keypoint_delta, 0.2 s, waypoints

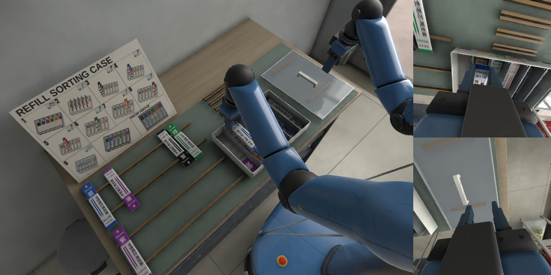R 419 721 689, -7 99 8, 76 0 65, 44. L 57 749 468, -2 100 2, 76 0 65, 33. Base. Camera 830, -4 87 48, 100 5 0

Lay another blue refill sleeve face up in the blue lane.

R501500500498500500498500500 L542500541474500481525501524 B500500500
